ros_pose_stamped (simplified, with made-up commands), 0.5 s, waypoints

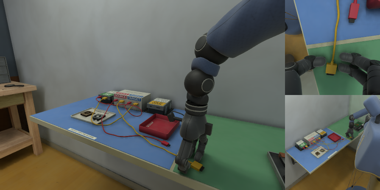R 302 -640 2, 1 -1 -100, 76 -65 2, 31, tips 0 -27 158, 15 26 160, -15 26 160. Base. Camera -88 -477 332, 97 -2 -26, -1 -100 2
pose: {position: {x: 0.3020, y: -0.6402, z: 0.0018}, orientation: {x: 0.907, y: 0.420, z: 0.003, w: 0.008}}
gripper: {position: 0.0308}
thumb: {thumb_x: 0.0000, thumb_y: -0.0274, thumb_z: 0.1580}
index: {index_x: 0.0152, index_y: 0.0260, index_z: 0.1598}
middle: {middle_x: -0.0152, middle_y: 0.0257, middle_z: 0.1598}
base: {forward: 0.0000, left: 0.0000, turn_left: 0.000}

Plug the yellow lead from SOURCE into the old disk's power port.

pose: {position: {x: 0.3031, y: -0.6403, z: -0.0007}, orientation: {x: 0.908, y: 0.419, z: 0.004, w: 0.010}}
gripper: {position: 0.0161}
thumb: {thumb_x: 0.0000, thumb_y: -0.0220, thumb_z: 0.1583}
index: {index_x: 0.0152, index_y: 0.0167, index_z: 0.1600}
middle: {middle_x: -0.0152, middle_y: 0.0162, middle_z: 0.1599}
